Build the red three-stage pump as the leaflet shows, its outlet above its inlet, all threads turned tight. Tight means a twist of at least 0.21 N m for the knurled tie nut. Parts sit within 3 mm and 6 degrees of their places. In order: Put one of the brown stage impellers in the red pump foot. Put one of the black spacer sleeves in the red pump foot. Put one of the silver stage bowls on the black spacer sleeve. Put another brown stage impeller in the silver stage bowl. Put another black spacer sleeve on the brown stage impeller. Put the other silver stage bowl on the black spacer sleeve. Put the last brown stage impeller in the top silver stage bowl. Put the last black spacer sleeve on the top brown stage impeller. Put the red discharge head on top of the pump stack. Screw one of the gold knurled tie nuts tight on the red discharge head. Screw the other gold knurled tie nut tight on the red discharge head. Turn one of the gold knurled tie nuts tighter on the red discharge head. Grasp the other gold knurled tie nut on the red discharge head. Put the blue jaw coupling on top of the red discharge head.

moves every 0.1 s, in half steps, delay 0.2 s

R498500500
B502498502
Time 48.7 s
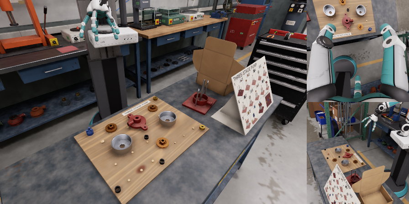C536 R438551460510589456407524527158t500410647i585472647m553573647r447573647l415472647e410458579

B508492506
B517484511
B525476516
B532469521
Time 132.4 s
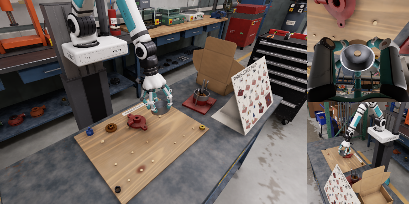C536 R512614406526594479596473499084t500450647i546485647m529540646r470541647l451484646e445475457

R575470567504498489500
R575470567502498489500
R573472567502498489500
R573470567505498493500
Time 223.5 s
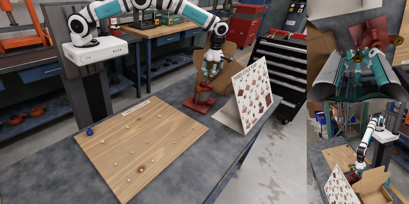C536 R584606471501600500405501533021t500482647i518495647m511515647r489516647l482494646e486513481

R498516500t501518490m486479484r513478485l521509486
R496510501
R496508499
R496510499
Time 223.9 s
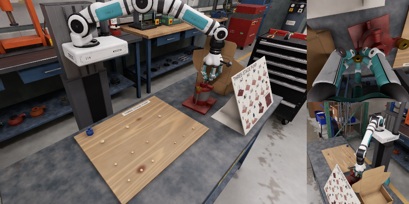C536 R584612471500600500405500531021t500482647i518495647m511515646r489516647l482494646e488517481

R498512498
hold
hold
R498502498500544500500
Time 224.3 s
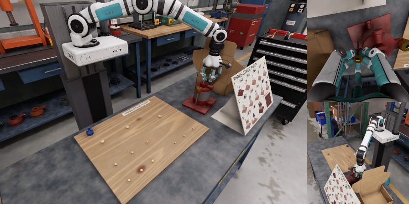C536 R584614471500600500405500531021t500482647i517495647m511515646r489516647l482495646e488518481

R498502498500588500500
R498500498500604500500
R498500498500606500500
R498502498500606500500
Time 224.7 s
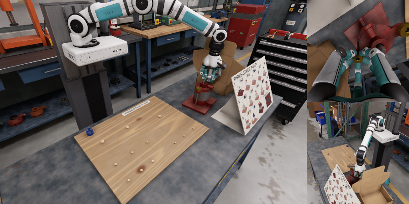C536 R584614471500600500426500568021t500482647i517495647m511515647r489516647l482495646e488518481

R498502498500604500500
R498500500500604500500
R500500498500606498500
R500502498500606498500
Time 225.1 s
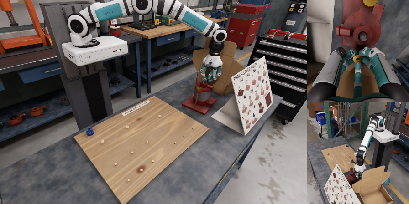C536 R584614471499600500497500600021t500482647i517495647m512515647r489517647l482495646e488518481

R500500498500606500500
R500500498500606500500
R500502498500604498500
R500500498500604498500t501518489m484480484r511477485l521507486
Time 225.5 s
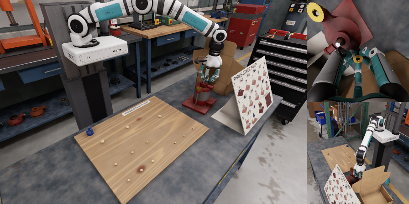C536 R584614471500600500570500572021t500482647i518495647m512515647r490516647l482495646e488518481

R500500498500606500500
R500502498500606500500
R500500498500604498500
R499500496500604498500
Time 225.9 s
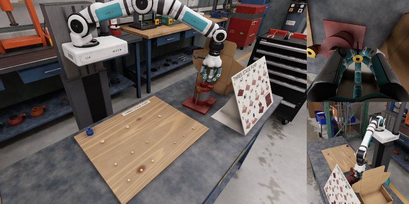C536 R584614471500600500600500501021t500482647i518495647m511515646r489516647l482494646e488518481

R497500497500606500500
R497500497500606500500t501519489r512479486l521509486
R497500497498606500500t501518490
R497500497498606500500t501518489m486480485
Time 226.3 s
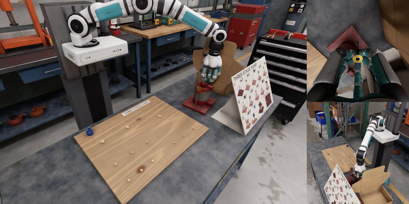C536 R584614471500600500570500429021t500482647i517495647m511515646r489515647l482494646e488518481

R498500498500604498500t501519489
R498500498500604498500t501519490
R498500498500606500500t501518490
R498500498500606500500t501518490i475506485l522510486
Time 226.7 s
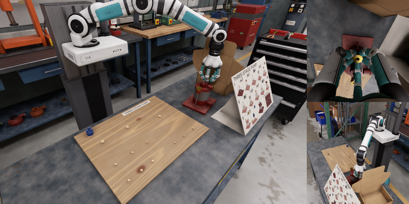C536 R584614471500600500499500400021t500482647i517495647m511515646r488515647l482494646e488518481

R498500498500606500500t501518490
R496500499498604500500t501518489r513479485
R496502499498604500500t501518489
R496502499500606500500t501518489
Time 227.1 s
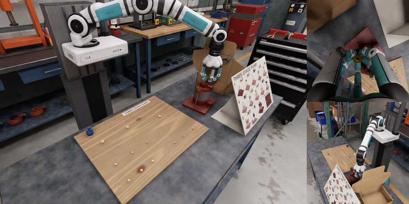C536 R584614471500600500427500431021t500482647i517494647m511515646r488516647l481494646e488518481

R496500499500578500500t501518490l522509486
R498500498500534500500
hold
R496500501500502500500
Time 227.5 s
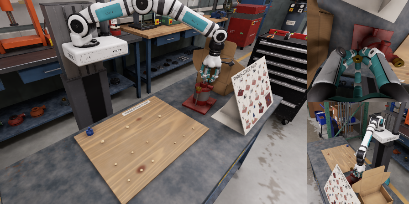C536 R584614471500600500401500488021t500482646i517494647m511515646r488516647l481494646e488518481

hold
Rt501517491i477507486m487480486r512479486
Rt500508496i488503494m493490494r506489494l511504494
R496502501500498500500t500500499i499500500m499500500r501500500l501500500
Rt500499500i500499500m500501500r500501500l499500500
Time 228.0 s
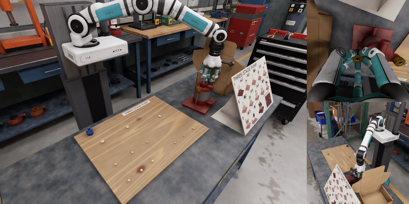C536 R584614471500600500401500489021t500482647i517495647m511515646r488516647l481494646e488518481

R496502499500498500500i500500499
R496502499500470500500t500499500i500500499m500500499r500500499l499500499
R496500501500428500500i501500499m501500499r499500499
R496498501500404500500t500495500i505498500m504503500r497503500l496499500
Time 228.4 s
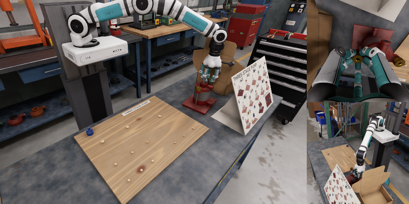C536 R584615471500600500401499485025t500480647i519494647m511517647r487518648l479493647e488518481

R498498500500398500500t500495500i507497500m505503500r497503500l496499500
R498496500500396500500i504498500r499502500
R496496499502396500500t500499500m501501500l499500500
R496496499502398500500l501500500
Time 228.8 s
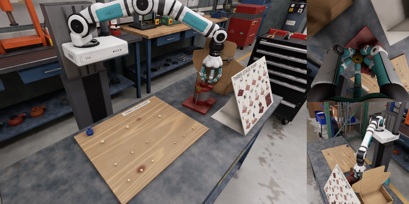C536 R584615471499600499436499423033t500475647i524492647m514520646r485520647l476492646e488519481

R496496499500398498500i500501500l501500500
R496498501500396498500
R496498499500396500500
R498496498500396500500
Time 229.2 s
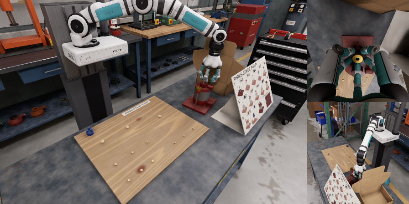C536 R584615471500600499510499400033t500475647i524492647m515520646r486519646l476492646e488517481

R498496500500396500500
R496496501500398500500
R496496501500398500500
R496496501500396500500
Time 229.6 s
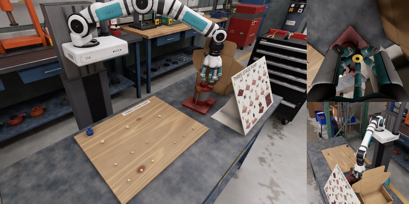C536 R584615471500600500578500437034t500475647i524493647m515520646r486520647l476492646e488517481

R496498499500396500500
R496498499500396500500
R498496500500396500500
R496496501500398500500
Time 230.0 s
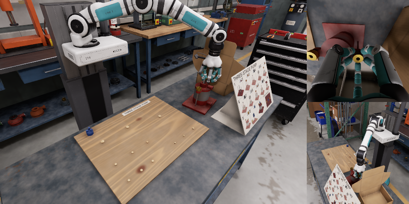C536 R584615471500600500599500512034t500475647i524493647m515520646r486520647l477492646e488517481

R496496501500398500500
R496496501500396500500
R498496500500396500500
R498496500500396500500
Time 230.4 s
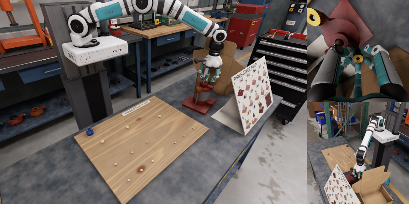C536 R584614471500600500561500579034t500475647i524493647m515520646r486520647l477492646e488517481

R496498501500398500500
R496498501500398500500
R496498499500396500500
R496496499500396500500
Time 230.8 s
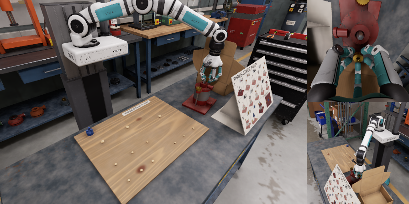C536 R584614471499600500487500599034t500475647i524493647m515520646r486520647l477492646e488518481

R496496499500398500500
R496498501502398500500i500499500
R496498501502410500500
R496498501500448498500
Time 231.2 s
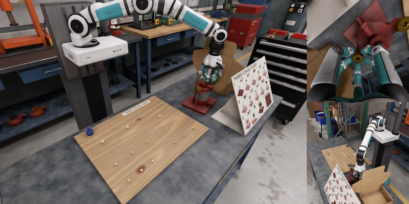C536 R584614471499600500420499560034t500475647i524493647m515520646r486520647l477492646e488518481

hold
hold
R498496498
hold
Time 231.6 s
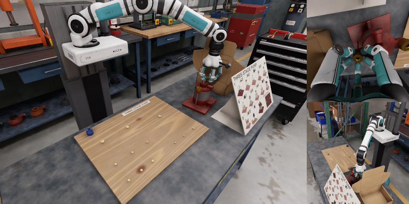C536 R584614471500600500405500531034t500475647i524492647m515520646r486520647l477492646e488517481

Rt500501500r500499500
Rt500505500i496501500m498497500r503496500l503501500
R498496500500502500500t500506500m497497500l504501500
Rt500506500i495502500m497496500r503496500
R496496501500504500500t500506500i495502500m497496500r501499500l504502500
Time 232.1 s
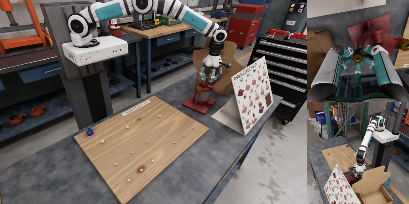C536 R584614471500600500405500532032t500476647i523492647m515520646r486519647l477492646e488517481

R496498499500534500500t500502500i495502500m500499500l504502500
R496498499500574500500t500503499i498501499m499498499r502497499l501500500
R496498501500598500500t500507496i492503495m494493495r506490495l507502496
R496498501500604498500t500512493i486505491m490487491r510484490l514504491
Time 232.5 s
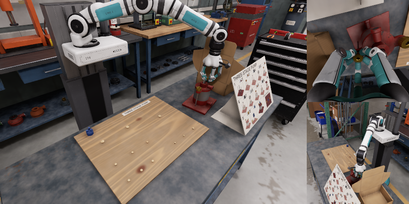C536 R584614471500600500409500542025t500481648i519494648m513517647r488518648l481494647e488518481

R496498501500604498500t500514492i482506489m488484490r512482488l517505490
R496496501500604500500
R496496501500604500500i483507490m489485490r511483489
R498496500500604500500i484507490m489486490
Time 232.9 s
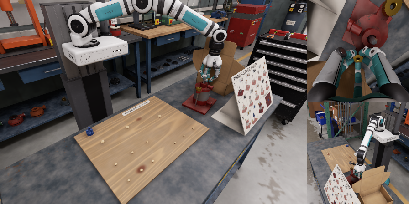C536 R584614471500600500465500594022t500482647i517494646m512516646r489517647l482494646e488517481

R498496500500604500500r510483489
R498496500500604498500
R498496500500604498500
R498496500500602500500
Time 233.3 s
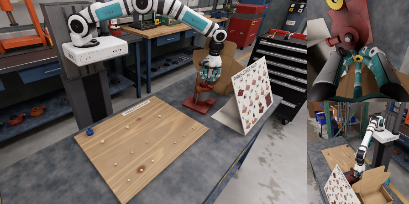C536 R584614471500600500542500591022t500482647i517494646m512516646r489517647l482494646e488517481

R500496500500604500500
R500496500500604498500
R500496498500604498500
R500496498500604500500
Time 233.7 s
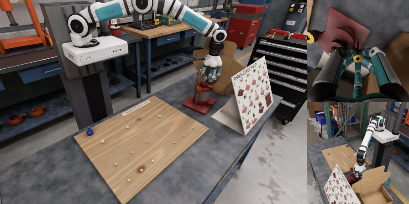C536 R584614471499600500594501533022t500482647i517493646m511516646r489516647l482493646e488517481

R500496498500604500500i484508490l515506491
R498496498500604498500
R498496498500604498500
R498496498500604500500
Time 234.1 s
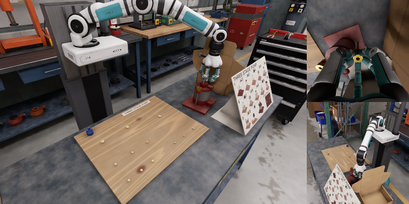C536 R584614471499600500590501456022t500482647i517493646m511515646r489516647l482493646e488518481

R498496498500604500500
R498496498500604498500
R497496497500604498500
R497496497500604500500
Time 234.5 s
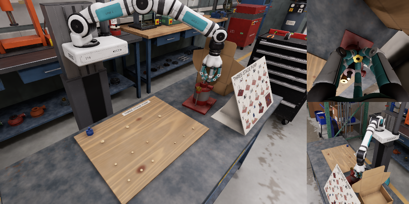C536 R584614471499600500531500405022t500482647i517494646m511516646r489516647l482493646e488518481

R498496498500604500500
R498496498500604500500
R496496499500604500500
R496496499498604500500
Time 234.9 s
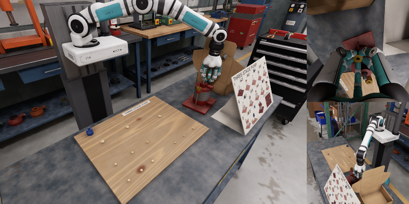C536 R584614471500600500454500411022t500482647i517494646m511516646r488516647l482493646e488518481

R496496499498602500500i485508491m491486491l515507491
R496496499500586500500
R496496499500548500500
hold
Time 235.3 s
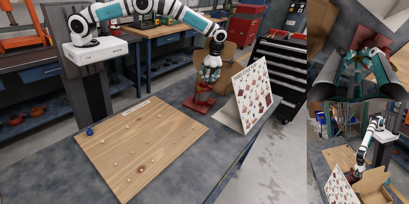C536 R584614471500600500404500471022t500482647i517494646m511516646r489516647l482493646e488518481

hold
Rt500512493i487507492m492488492r509485491l513506492
R496496499500498500500t500505498i494503497m497495497r504494497l506503497
R496496499500496500500t500499500i501500500m500500501r500501500l499500500
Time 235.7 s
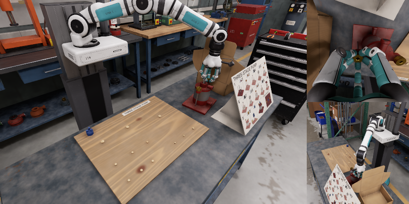C536 R584614471500600500400500491022t500482647i517494646m511516646r489516647l482494646e488518481

R496496499500490500500m501500500
R496496499500454500500t500499500m500500499r500500499
R496498501500416500500i501500499m501500499r500500499l500500499
R496498501500400500500t500498499i502499499m501502499r499501499l499500499
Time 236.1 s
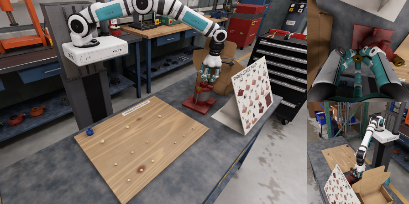C536 R584614471499600500402499483026t500480647i519494646m512517647r487518647l480492646e488518481

R496498501502396500500t500495499i505498500m503504500r498504499l496500499
R496498501502396500500t500495499r498503500l494500500
R496498499500396498500t500497500i503499501m501502501l496500501
R496498501500396498500r500500501l499500501
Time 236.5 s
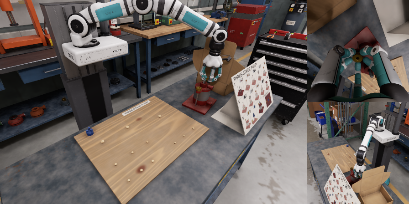C536 R584614471499600500441500419031t500476646i522493646m514519646r486520646l478492645e488518481

R496496501500396500500l501500500
R498496498500396500500l502500500
R498498498500396500500r500501500
R498498500500396500500
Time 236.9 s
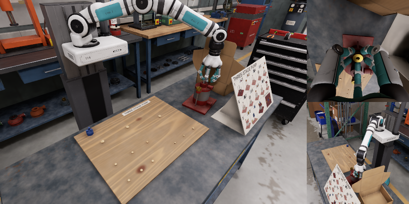C536 R584614471500600500516500401034t500475647i524492646m514521647r485520647l475492646e488517481

R496496501500396500500
R496496501500396500500
R496496501500398500500
R496498501500398500500
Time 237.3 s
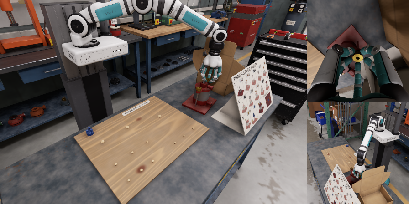C536 R584614471500600500582500443034t500475647i524492646m514521647r485520647l476492646e488517481

R496498499500396500500
R498496498500396500500
R498496500500396500500
R496498501500396500500
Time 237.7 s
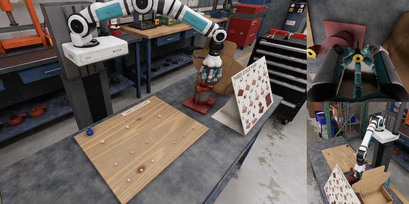C536 R584614471500600500598500519034t500475647i524492646m514521647r485520647l477492646e488517481

R496498501500396500500
R496496501500396500500
R496496501500396500500
R496498499500398500500
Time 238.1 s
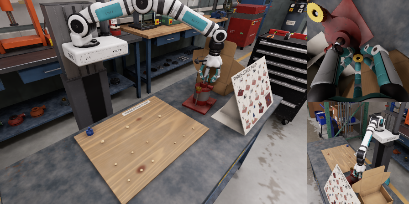C536 R584614471500600500555500583034t500475647i524492646m514521647r485520647l477492646e488517481

R498498498500398500500
R498498500500396500500
R496496501500396500500
R496498501500396500500
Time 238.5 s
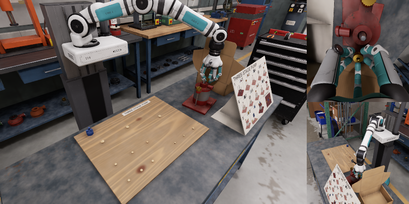C536 R584614471500600500479500598034t500475647i524492646m514521647r485520647l477492646e488518481

R496498499502396500500
R496498499502396500500
R496496499500424498500
R496496501500468498500
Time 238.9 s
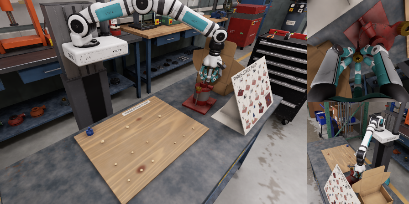C536 R584614471499600500415499553034t500475647i524492646m514521647r485520647l477492646e488518481

hold
R498498500500500500500
hold
hold
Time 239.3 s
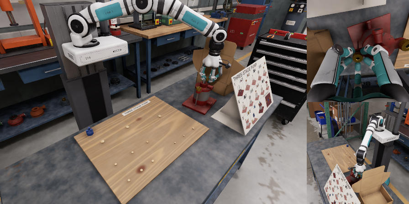C536 R584614471500600500405500531034t500475647i524492646m514521647r485520647l477492646e488517481

Rt500504500i497501500m498497500r502497500l503501500
R496498501500502500500t500505500i496502500m497496500r503496500l504502500
Rt500505500i496502500m497496500r503496500l504502500
R496498501500504500500t500505500i496502500m497495500r503495500l504502500
R496496501500530500500t500505500i495501500m500499500r500499500l505501500
